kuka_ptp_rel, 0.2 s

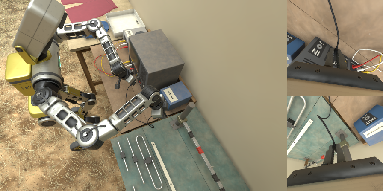R joints 105 59 -93 81 -103 84 -133, 564 -412 991, 39 -19 -90, 42 91 0, 10. L joints 100 -7 -104 77 -102 78 -64, 488 -100 878, 42 5 -91, -45 88 -15, 11. Torso joints 326. Base. Camera 315 -667 1732, 22 46 -86, 95 -31 7

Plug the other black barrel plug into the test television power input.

R: PTP_REL {A1 -3.79, A2 -1.02, A3 -0.15, A4 1.61, A5 0.27, A6 -5.43, A7 -3.28}
R: GRIP(0.4)
L: PTP_REL {A1 -0.28, A2 1.69, A3 0.27, A4 1.73, A5 -0.88, A6 -2.88, A7 -3.61}
L: GRIP(0.0)
